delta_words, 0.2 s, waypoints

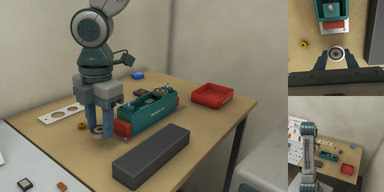R -93 289 462, 0 100 1, 77 0 -64, 45. Camera 1138, 1 41 91, 100 -2 0

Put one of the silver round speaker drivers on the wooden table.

R right 1 down 21 tipaway 0 close 10
